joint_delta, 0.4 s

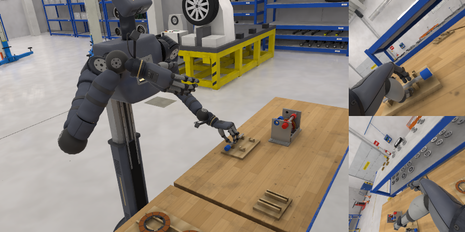R joints 39 50 -1 130 -103 76 -70, 480 -174 552, 20 96 -21, 89 -27 -37, 96, tips 15 -12 123, 21 106 124, 4 106 125, -13 107 122, -28 104 102. L joints -29 33 -13 107 -65 -19 93, 414 285 41, 55 -1 -84, -84 2 -55, 19, tips 16 -30 124, 24 -63 125, 6 -65 125, -10 -40 65, -21 -39 59. Torso joints 883. Base. Camera 1055 -921 827, -59 69 -41, 78 62 -8

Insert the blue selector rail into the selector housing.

R500500500500500500500500t500500500 L501500500500502500499502t499501501i500498500m500499501r500500500l500500501 B500500500
